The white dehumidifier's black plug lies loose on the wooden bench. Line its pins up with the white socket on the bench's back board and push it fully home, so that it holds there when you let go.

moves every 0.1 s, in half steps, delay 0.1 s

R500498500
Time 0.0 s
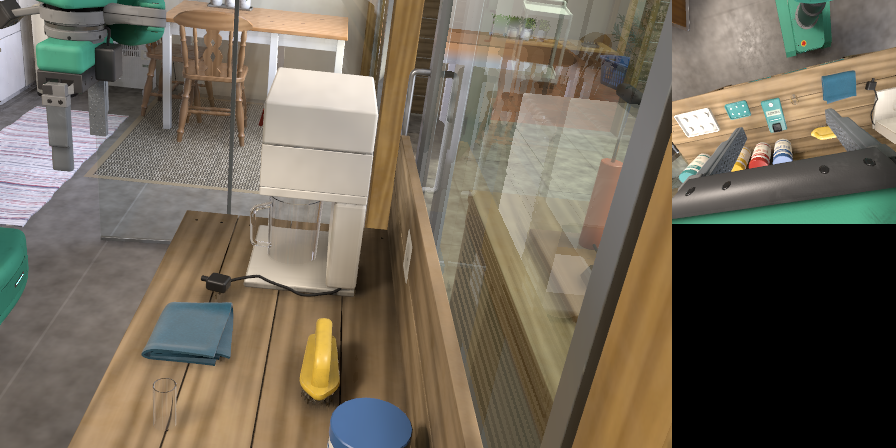C526 R432580445499600500501500600110e386521481

R504506510498496496500
R510520528494488488500
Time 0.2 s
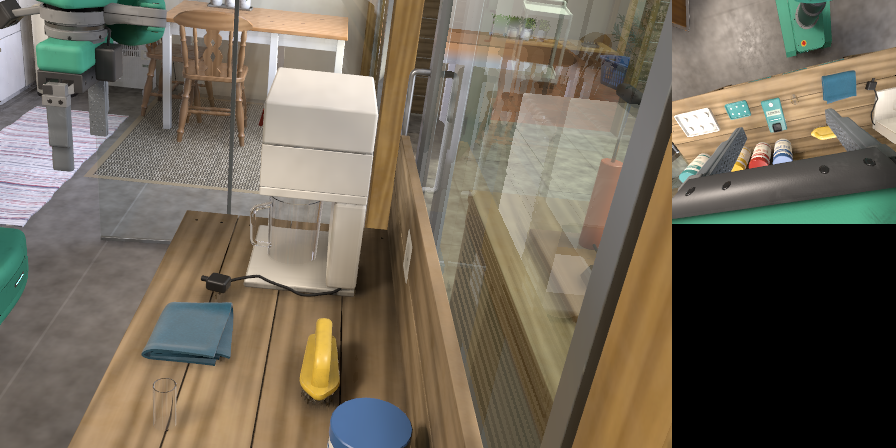C526 R433580445499600500501500600110e386521481

R513530544490482480500
R517534552490478476500
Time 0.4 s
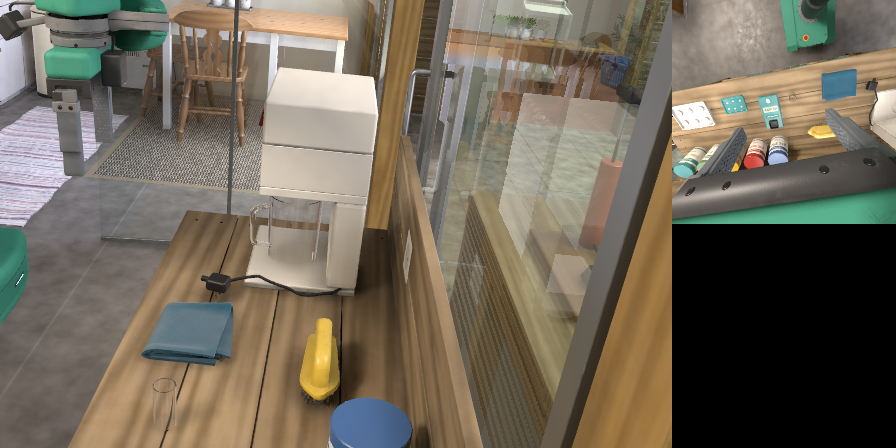C526 R434584449505600497496503600110e383520484

R521538558488474474500
R525542562486472470500
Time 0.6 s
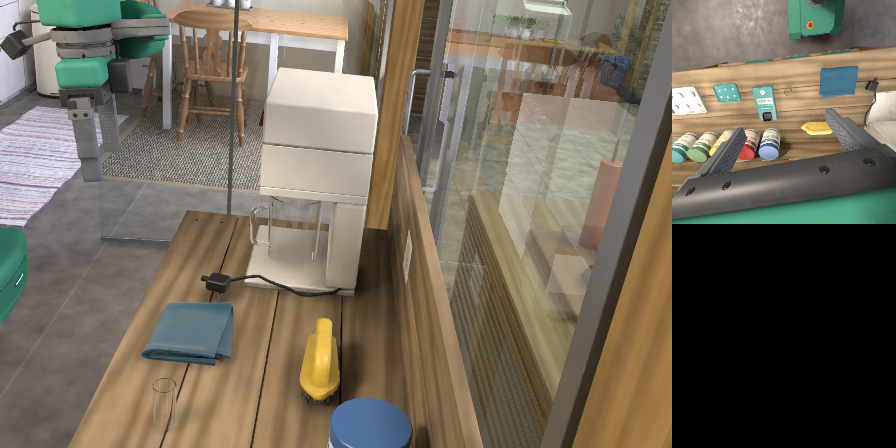C526 R436588455514599494487508599110e377520489

R525546570486472468500
R525546572486470468500
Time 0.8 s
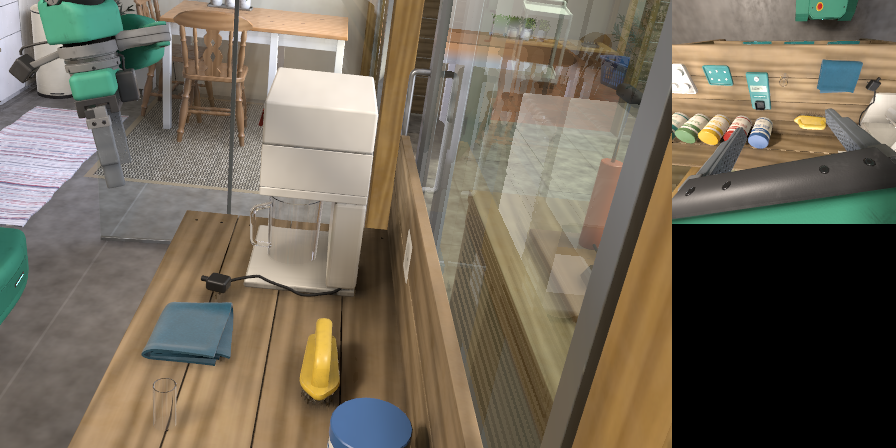C526 R439594462526596491478515596110e371520494

R525546574486468470500
R523542566488472472500
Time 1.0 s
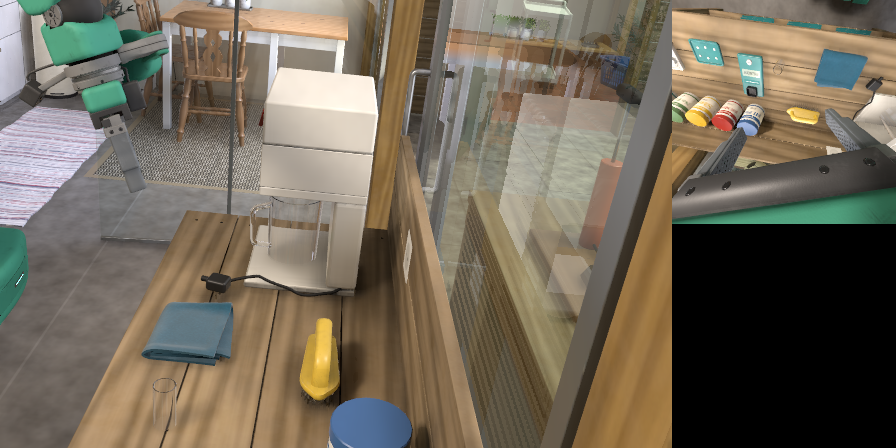C526 R442600470537592489469524592110e365522499

R517532554492478476500
R511522538494484482500
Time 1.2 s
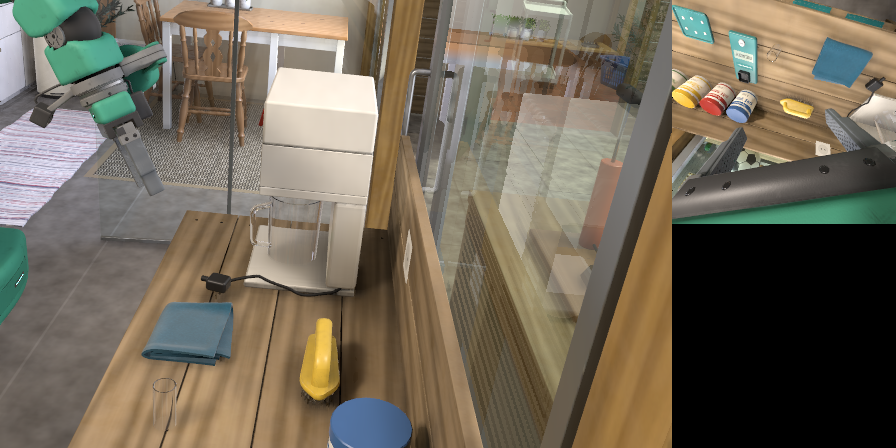C526 R445604476547587489463531588110e361524502

R510512526496488488500
R504506516498492494500
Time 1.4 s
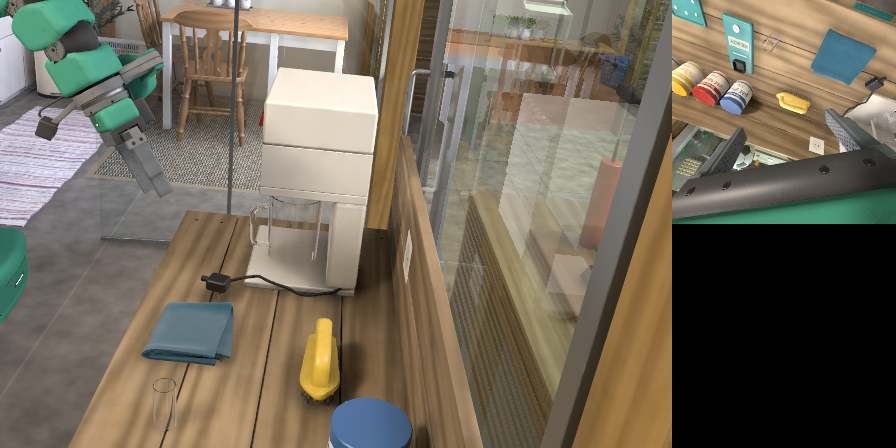C526 R446607480552584489460535585110e358526503

R504500506500496496500
hold
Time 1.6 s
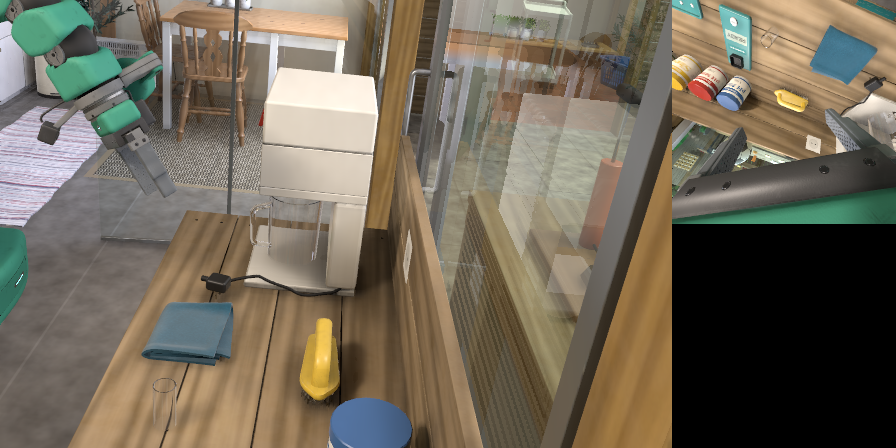C526 R447607481554583490459537584110e358527502

hold
hold
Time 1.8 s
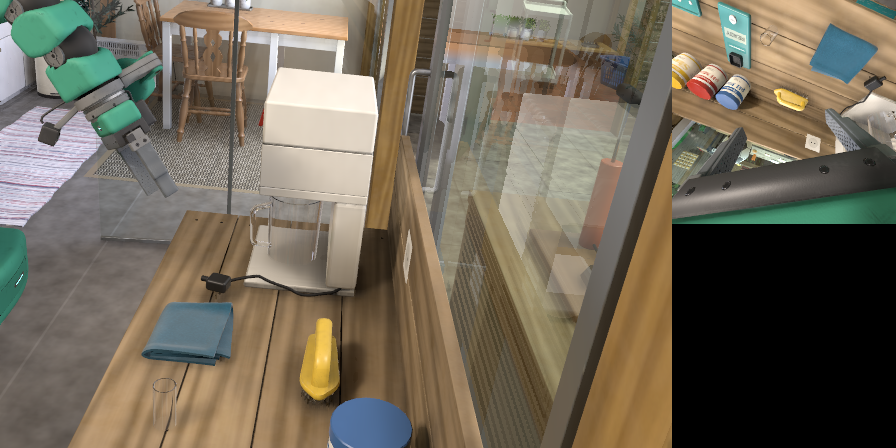C526 R447607482555583490459537584110e357527502

hold
hold
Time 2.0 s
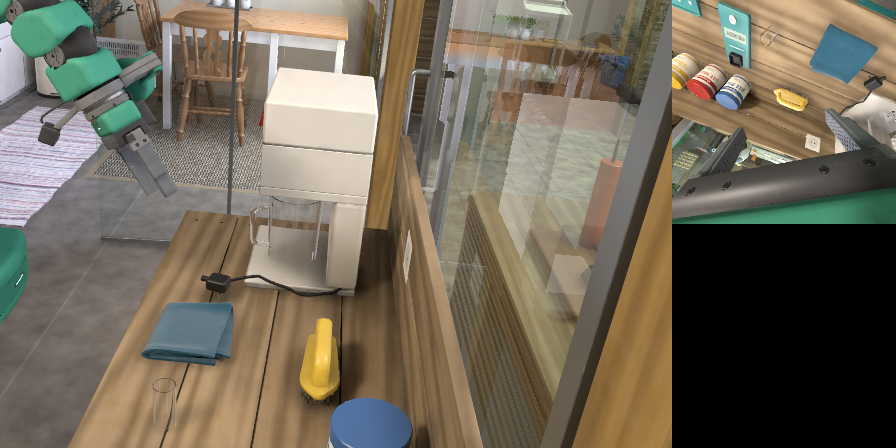C526 R447607482555583490459537584110e357527502

hold
R498496500
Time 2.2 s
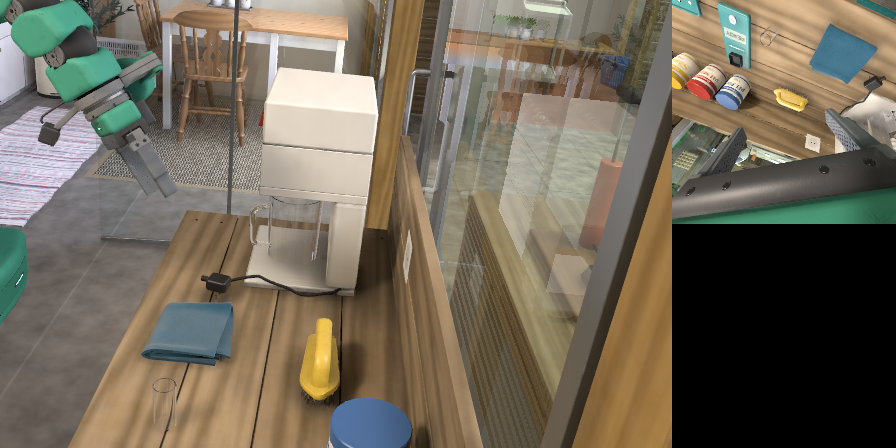C526 R447607482555583491459537584110e357527502

hold
hold
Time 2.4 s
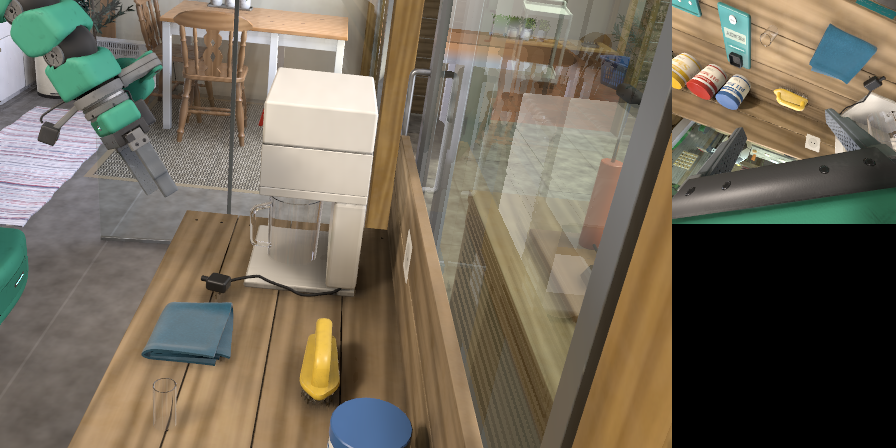C526 R447607482555583491459537584110e357527502

hold
R504514518504506498500
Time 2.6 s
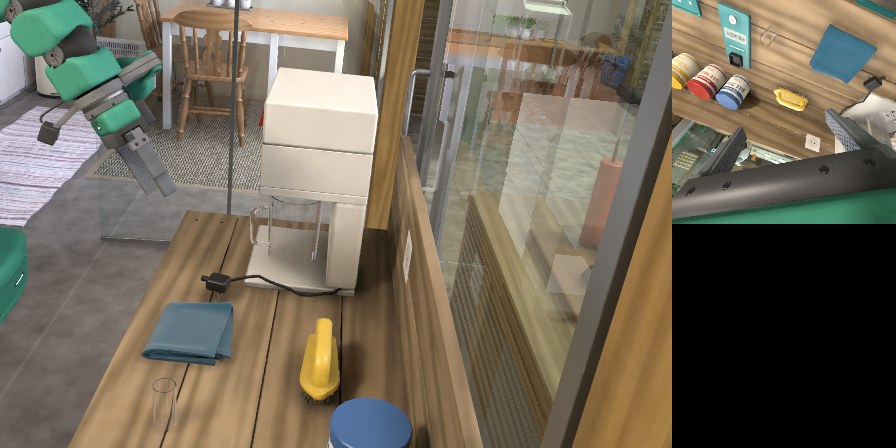C526 R447607482555583491459537584110e357527502

R505530538506512498500
R507542556508516498500
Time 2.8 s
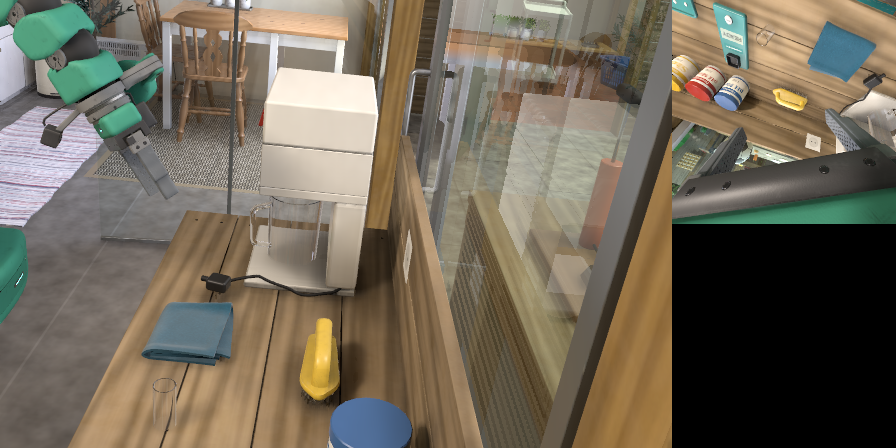C526 R447610484555583490462535586110e358528503

R509550570512518496500
R511558584514520496500
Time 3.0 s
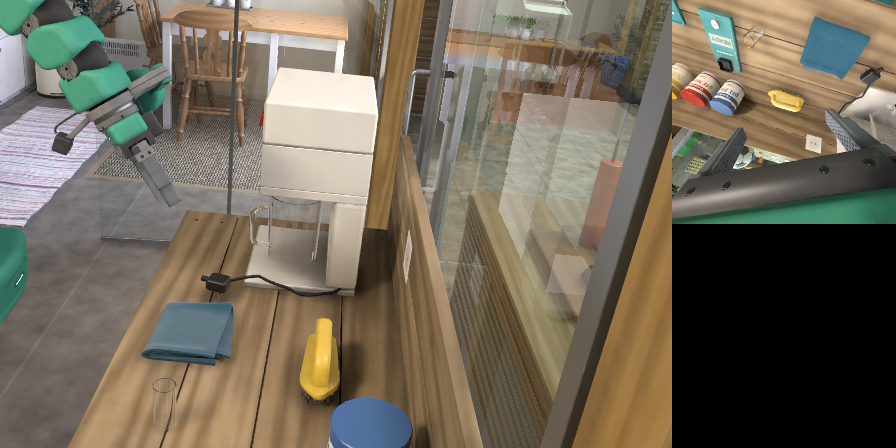C526 R448615491555583489468533589110e360529509

R513564592514522496485
R513566598516522494500
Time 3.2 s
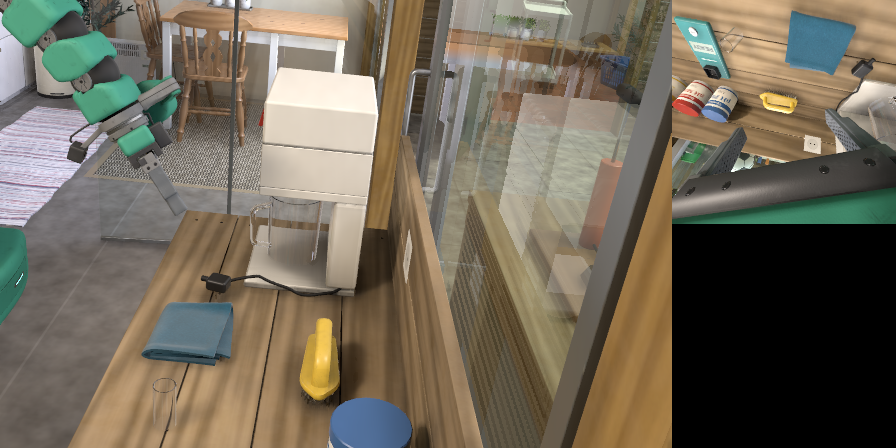C526 R450622500555583488476529593110e364531516

R513566598516522494474
R511568598516522496500
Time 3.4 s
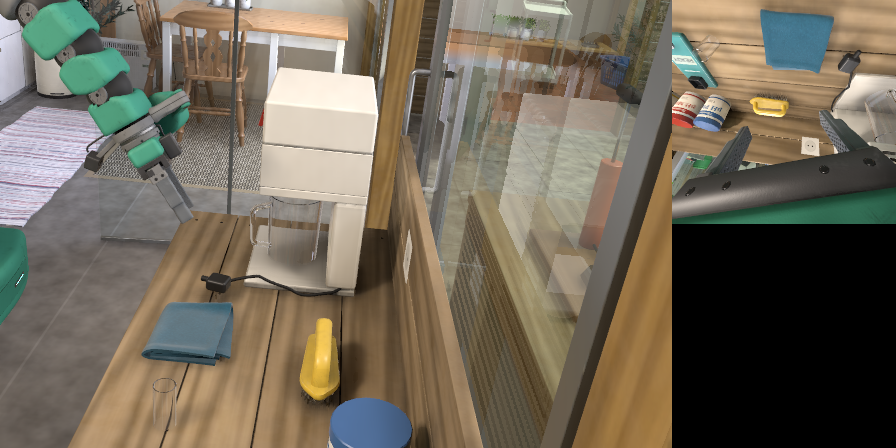C526 R452631513556582487488523597082e371537530

R511570596516522496486
R515572592516524494500
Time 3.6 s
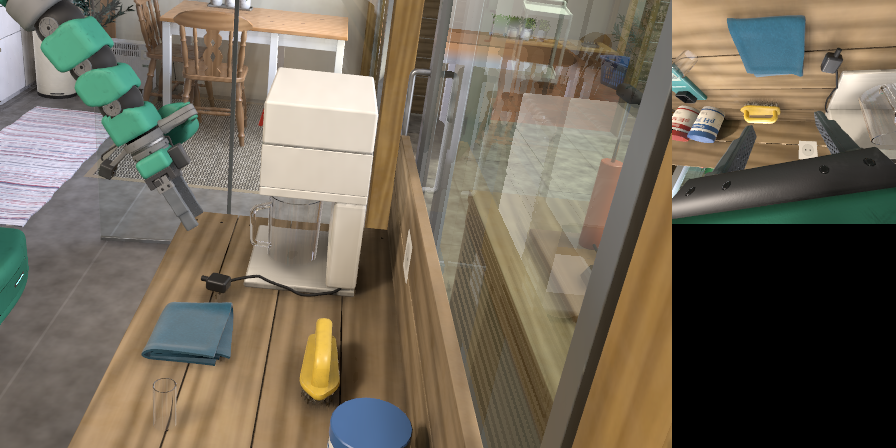C526 R453638521556582487495519598069e373539536

R513576588516524494494
R513576572516522494500
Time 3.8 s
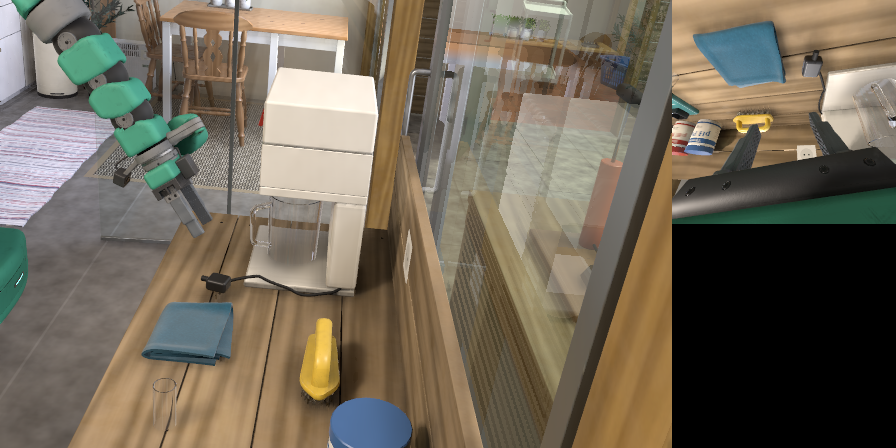C526 R455646531556581486505514599062e377545546

R511570554516522494500
R510560536514518496500
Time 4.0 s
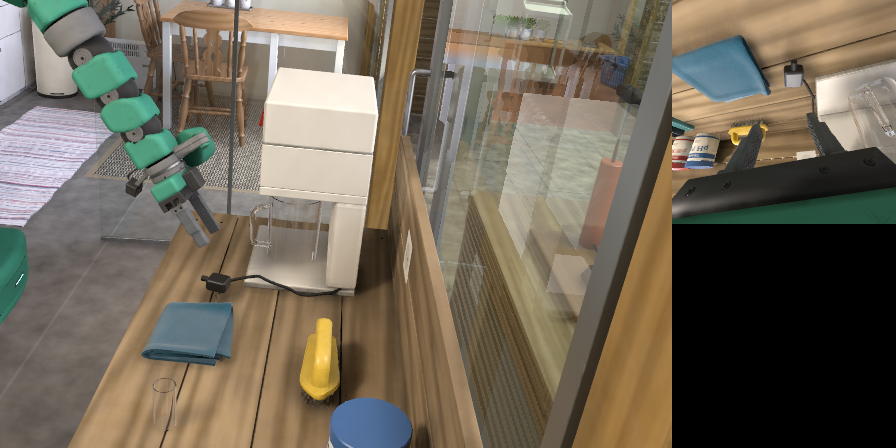C526 R456654538557581485514509599062e382551555

R506546520512514496500
R504532508508510498500
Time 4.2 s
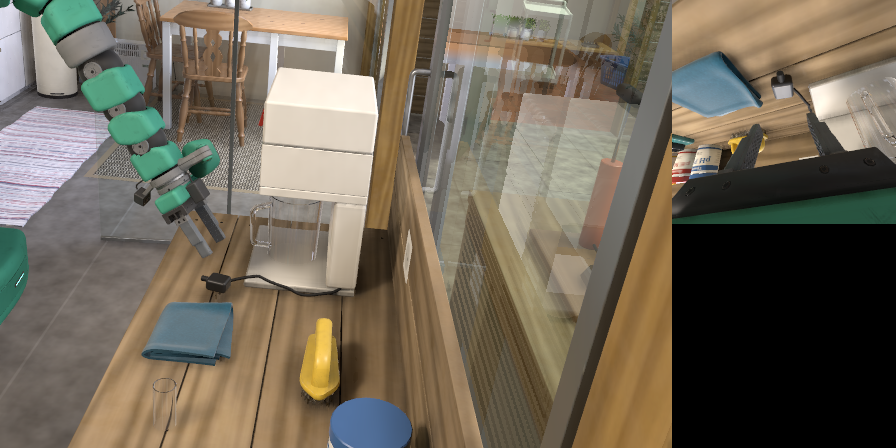C526 R457660541557581485520504598062e386556560

R504520504506506498500
R500510500
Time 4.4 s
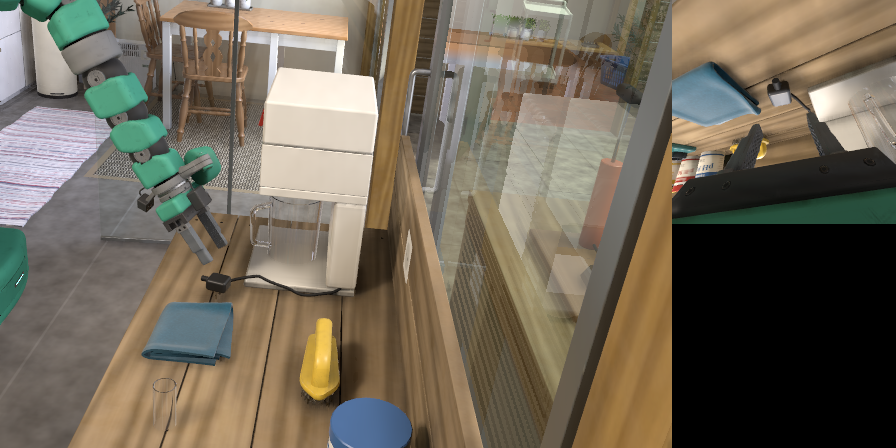C526 R458663542557581485524502597062e389558561

R498504500502502500500
hold
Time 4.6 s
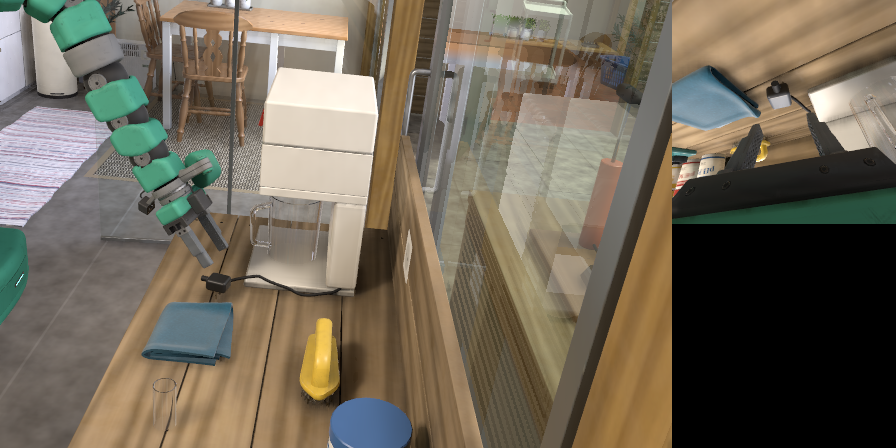C526 R458664542557581485525500597062e391559560

R500500500
hold
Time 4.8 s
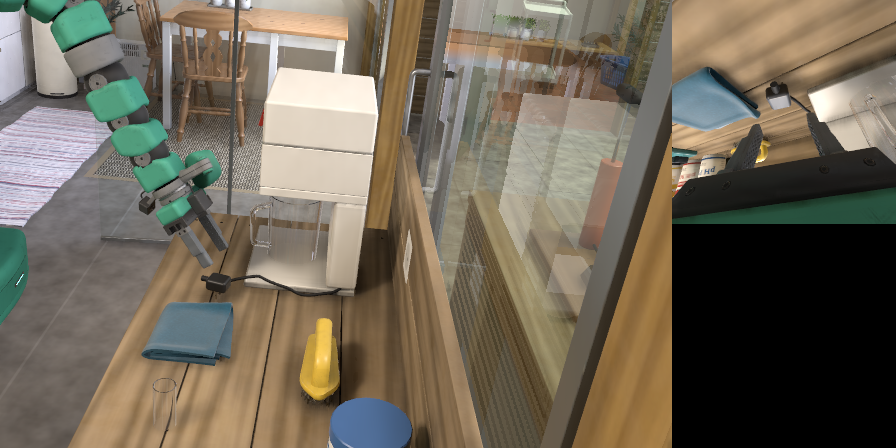C526 R458665542557581485525500597062e391559560

hold
R502514496500500500497
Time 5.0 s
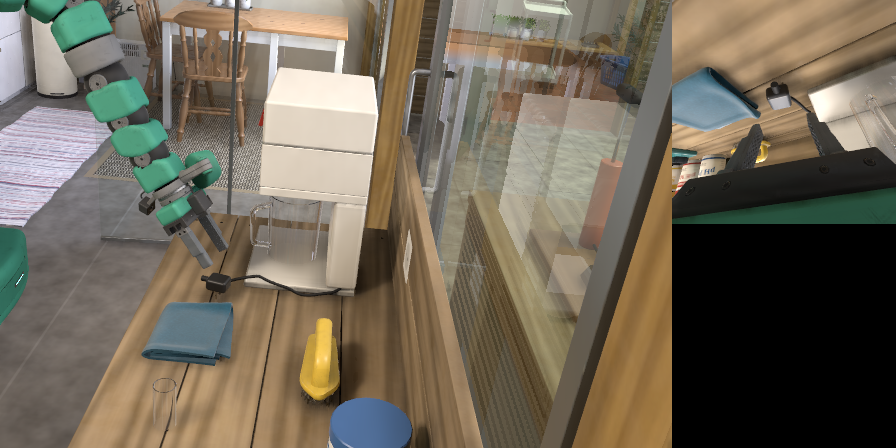C526 R458665542557581485525500597062e391559560

R506530494500500500495
R508532494e538520487
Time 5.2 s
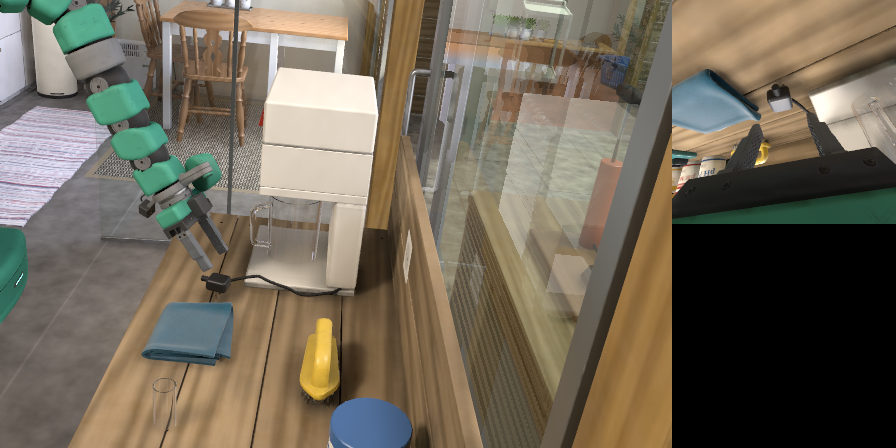C526 R458667541557581485525500597061e392560560

R508522502500498498500e540510469
R506520500500500498500e547504445
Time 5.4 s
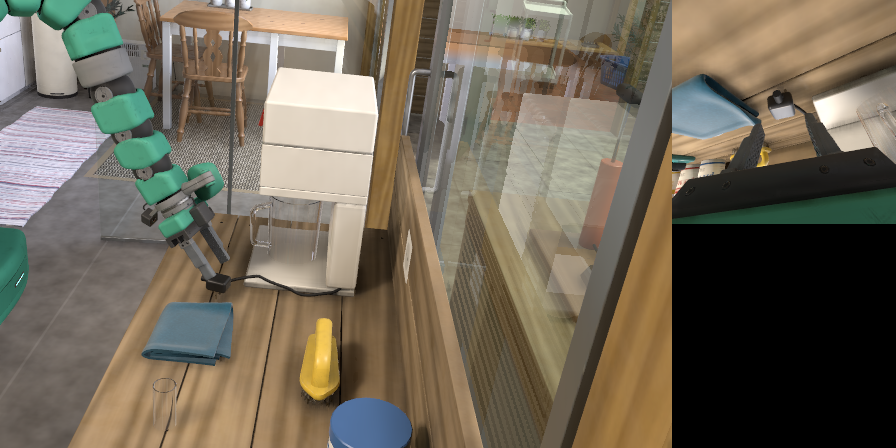C526 R459671541557581485525500597057e397562559

R504524494e543510457
R502524494e530520484
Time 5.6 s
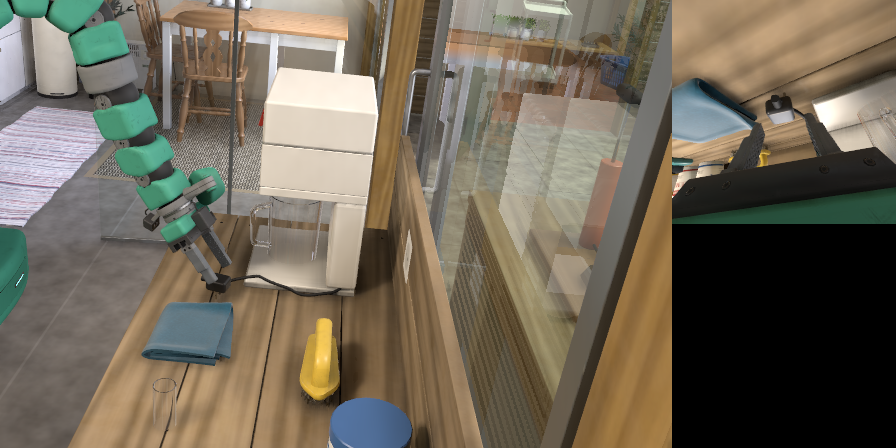C526 R460674541558580485525500597057e401563553

R502524500e520522502
R502516500
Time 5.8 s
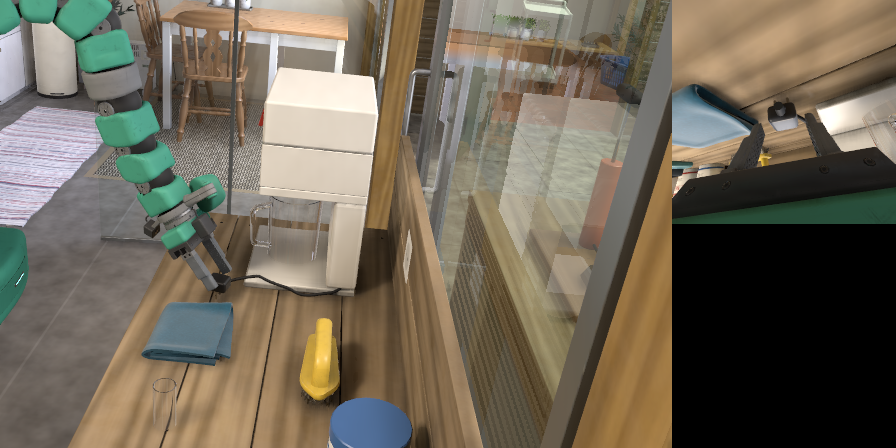C526 R461677541558580485525500597057e405565552

R502504500
hold
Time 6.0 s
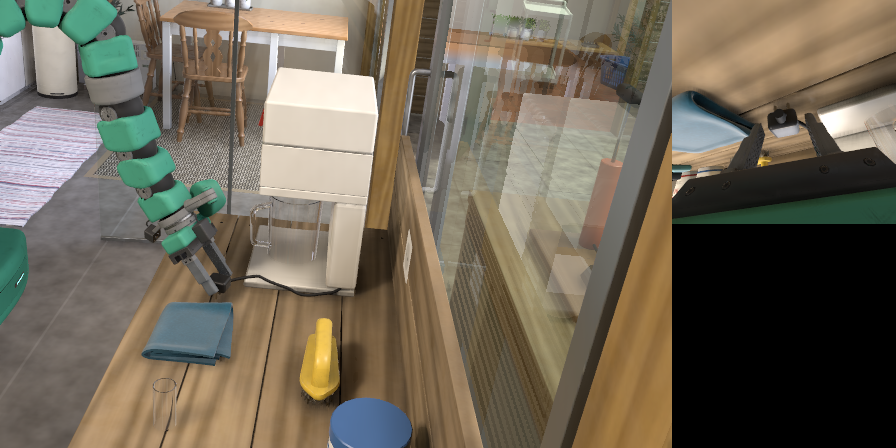C526 R461678541558580485525500597057e406567552

hold
R500498500498500500460
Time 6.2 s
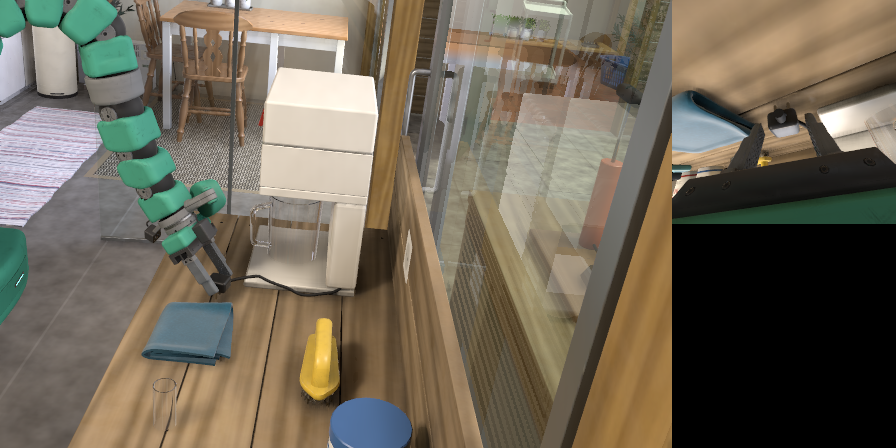C526 R461678541558580485525500597057e406567552

R500498500498500500460
R500498500500500500460
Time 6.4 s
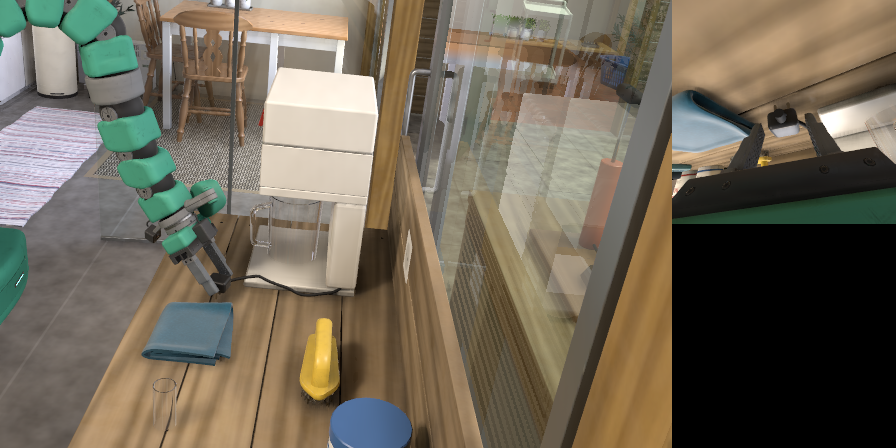C526 R461678541558580484525501597056e406567553

R498496500500500500460
R498496500500500500490
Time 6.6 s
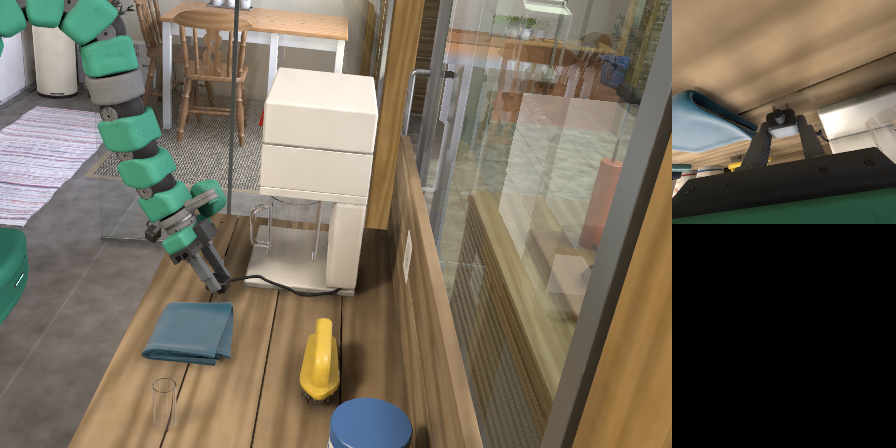C526 R461678540558580485525501597035e406567553

R498496500500500500490
R500498500500500500490
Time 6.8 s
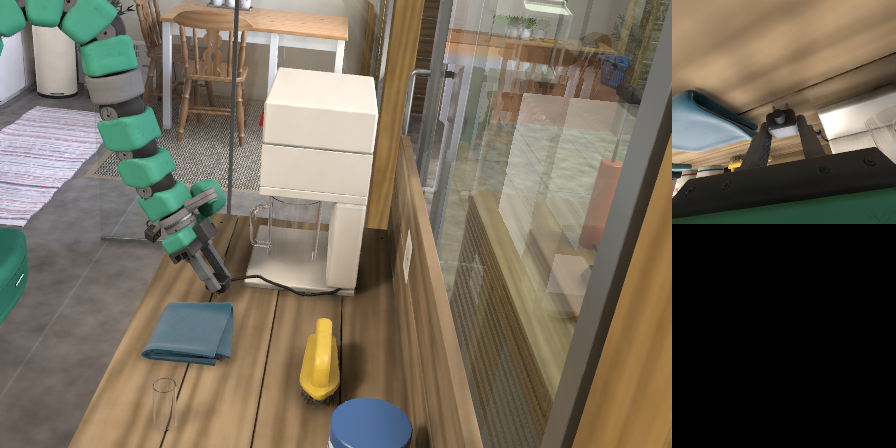C526 R461678540558580485525501597035e406567553

hold
hold
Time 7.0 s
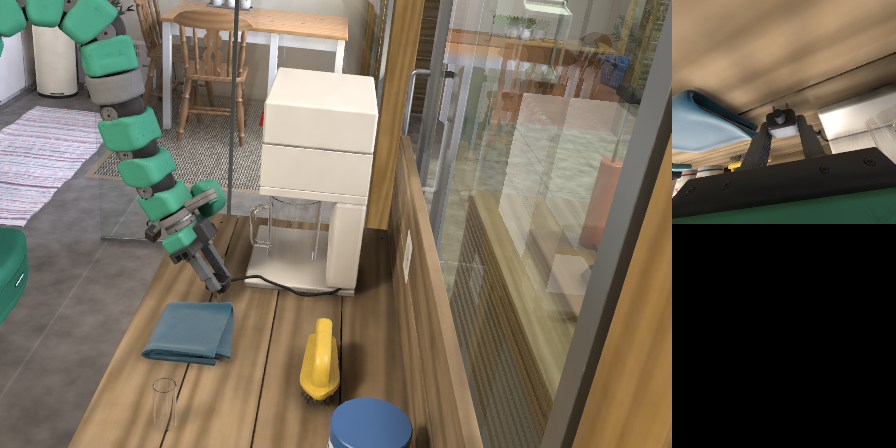C526 R461678541558580485525501597035e406567553

hold
hold
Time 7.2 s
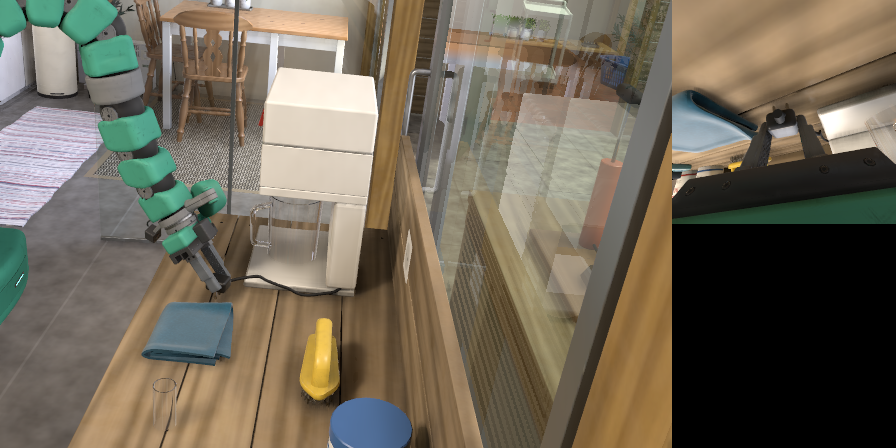C526 R461678541558580485525501597035e406567553

hold
hold
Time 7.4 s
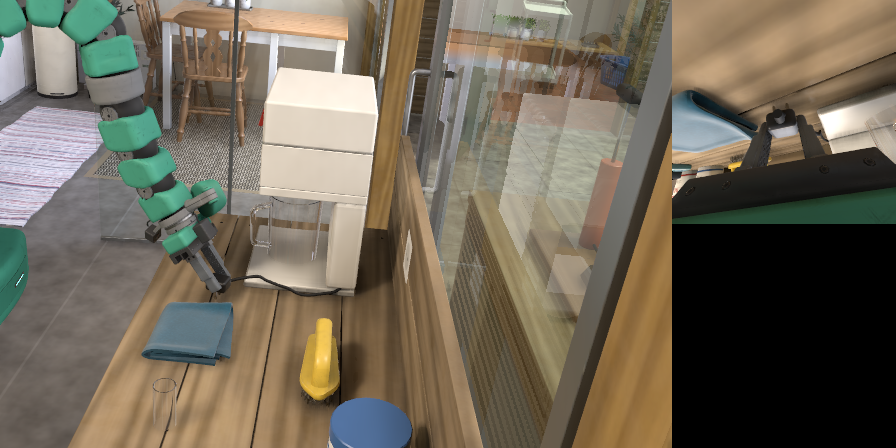C526 R461678541558580485525501597035e406567553

R504486488
R508476474498496498500
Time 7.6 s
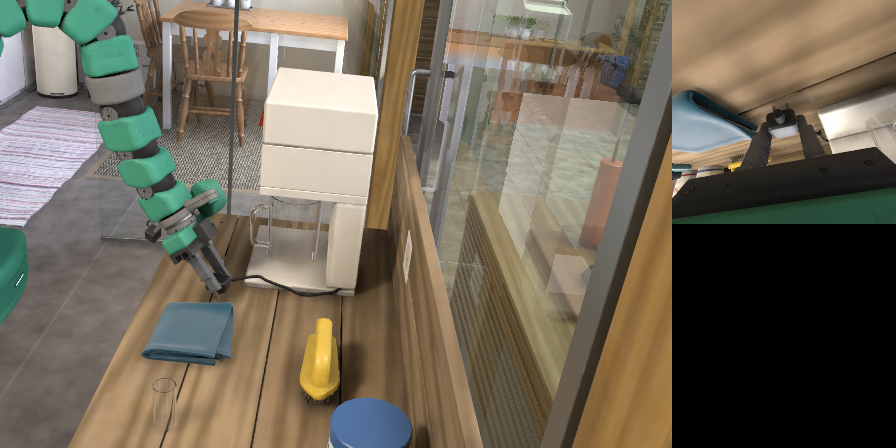C526 R461678540557580485525501597035e406567553

R517466462488482500500
R525460456474466502500
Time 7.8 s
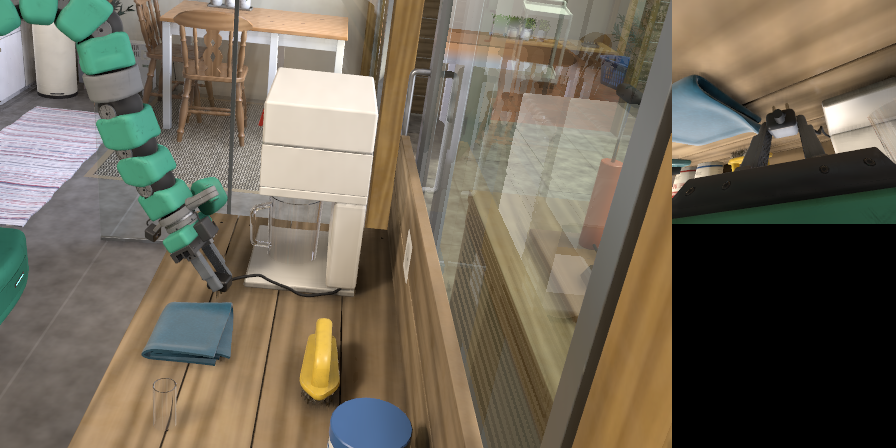C526 R462675537558580485522502598035e406565550

R535456452462450503500
R543456451454442503500
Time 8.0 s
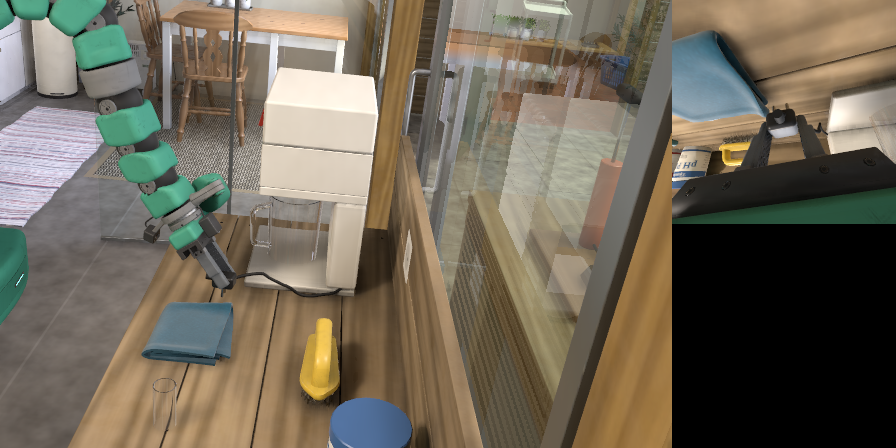C526 R466671532560579485506514599035e405563547

R549458453450438503500
R553462459450438503500
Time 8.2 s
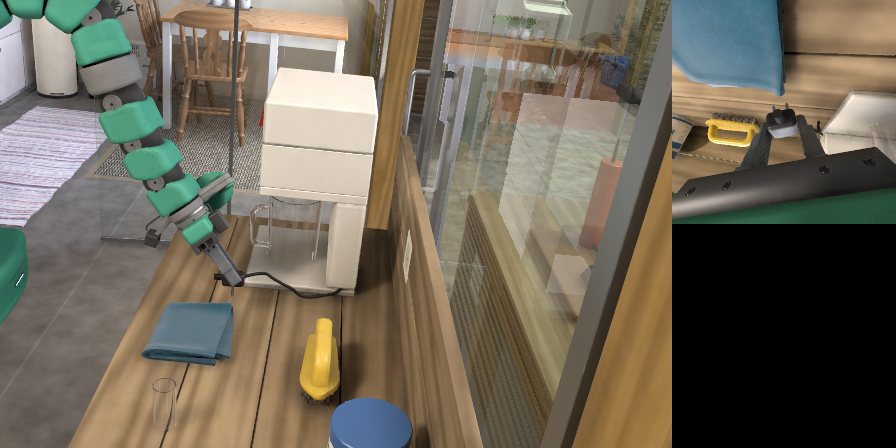C526 R471666526562577485483531593035e405561545

R556464465450440501500
R558466469450440501500
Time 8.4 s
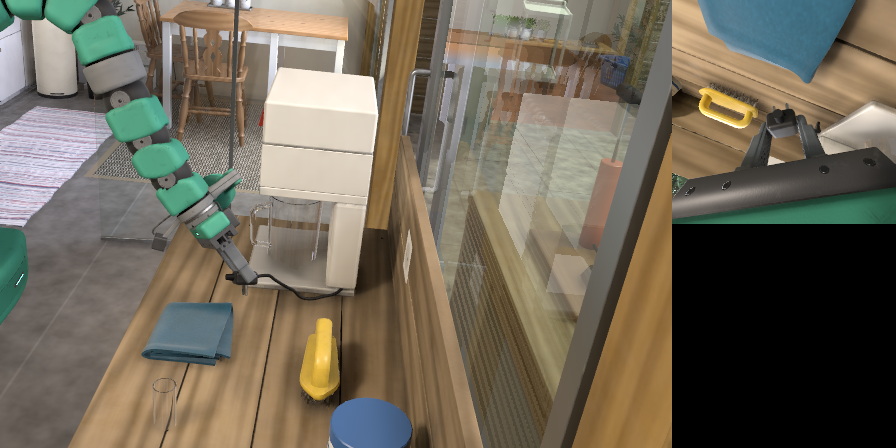C526 R477663522564576486461547579035e406560542

R558470473450440501500
R562474479448440501500
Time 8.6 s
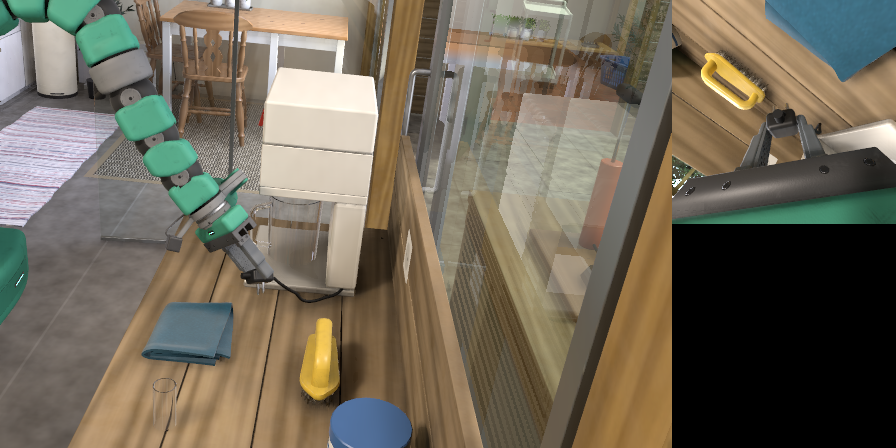C526 R483659518566574487444560557035e409559539

R564478487448440501500
R562482491448442501500
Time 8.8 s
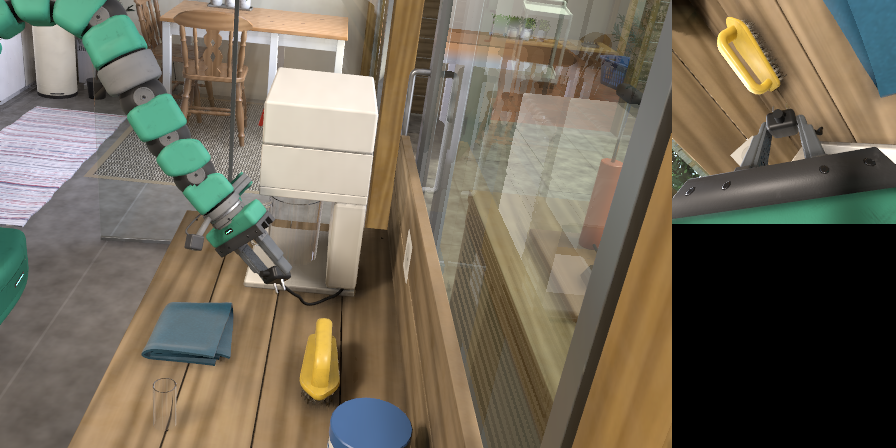C526 R491657516568572488433568530035e412559536

R564482497448442499500
R564484503446442497500
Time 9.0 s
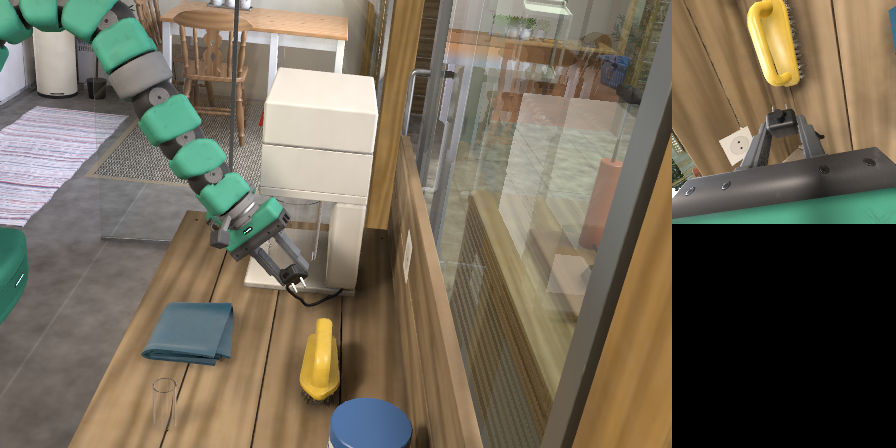C526 R498655515570571489429570500035e416560535

R564488509446444497500
R564488517446444497500
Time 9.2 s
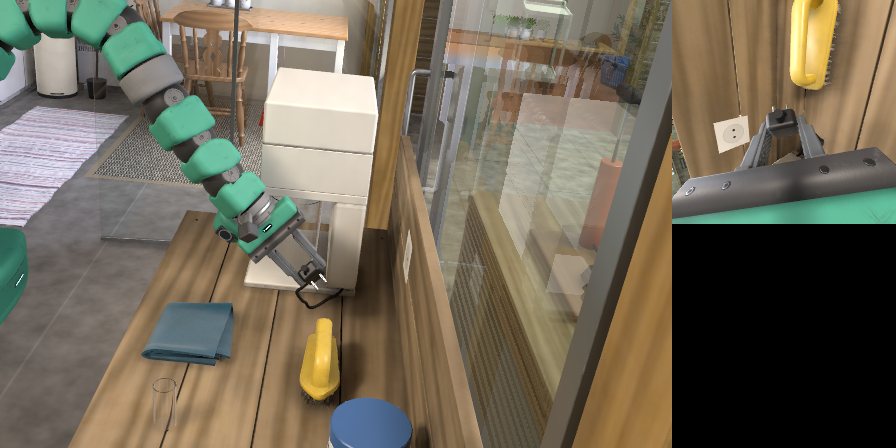C526 R505654515572569491432567469035e419562534

R562490523444444497500
R562490531444444495500
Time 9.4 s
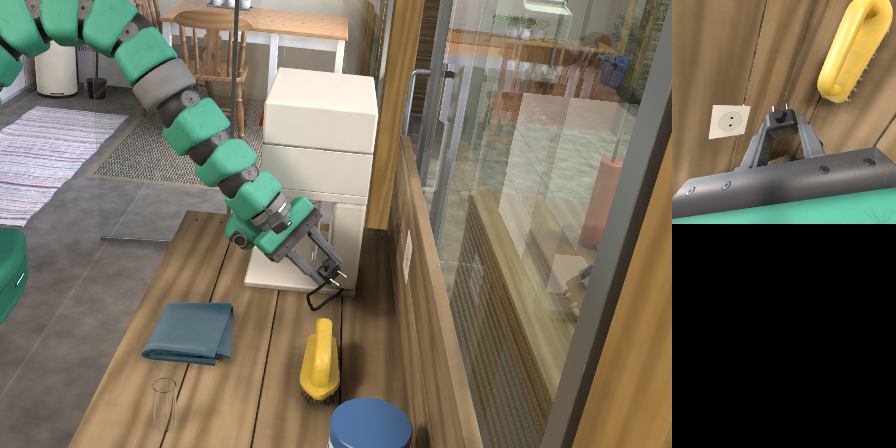C526 R513653516574567492442557443035e423564535

R557496539444446495500
R555496543444446495500
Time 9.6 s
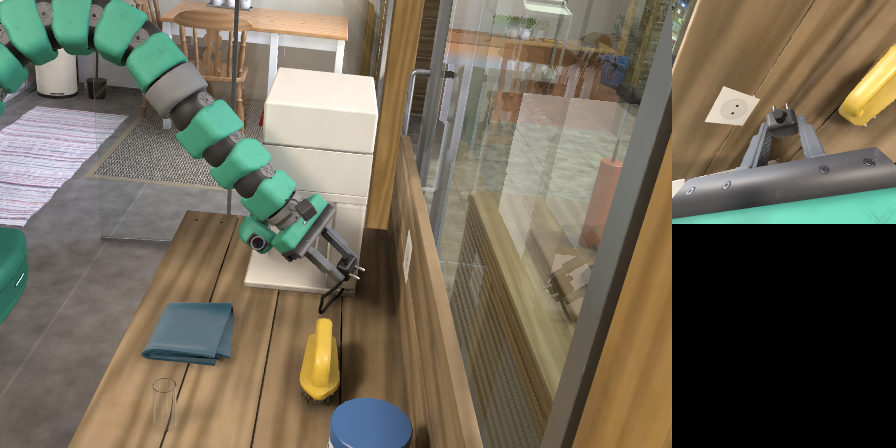C526 R520652519576565494457543421035e427567536

R547496545450452495500
R539494545456458493500
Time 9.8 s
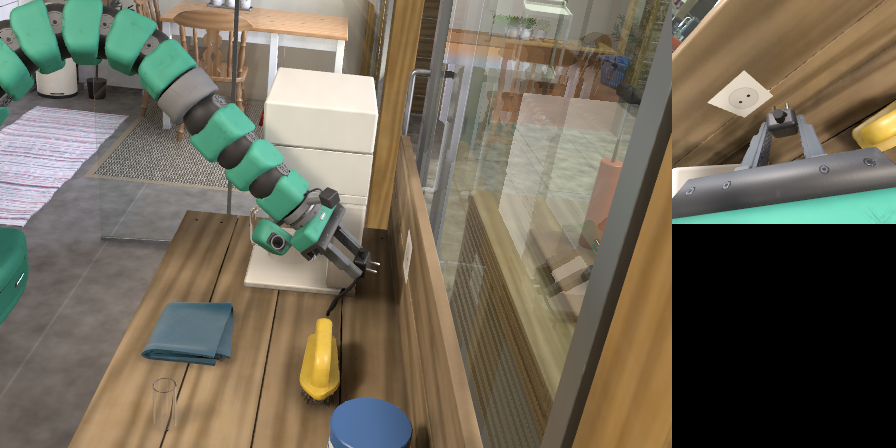C526 R526653524577564495475524406035e430571539

R529496540466466496500
R522500532476476496500
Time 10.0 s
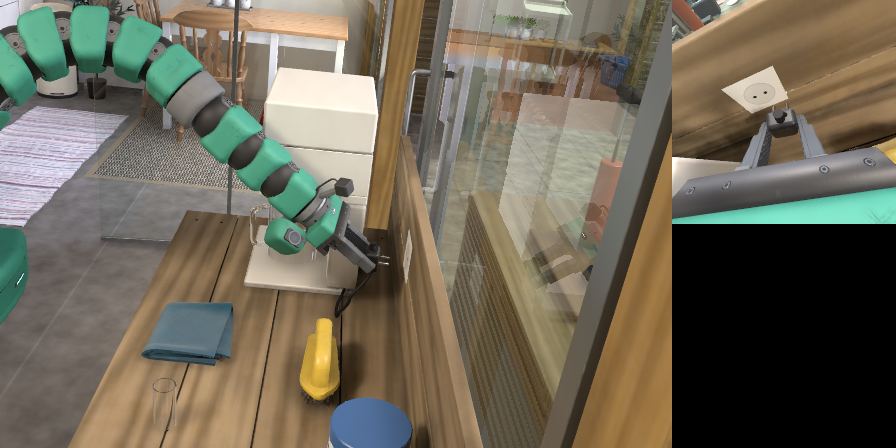C526 R530652528578562497489509401035e431574541

R516496524486486496500
R508496518
